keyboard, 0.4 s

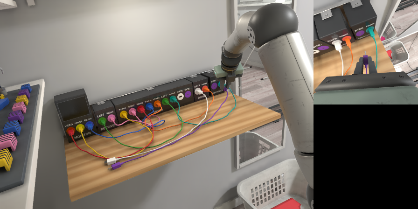R 247 398 997, -5 87 50, 100 0 9, 14. Base. Camera 482, -6 40 91, 99 15 0

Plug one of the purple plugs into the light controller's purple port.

> d3 f14 w27 q14 x14
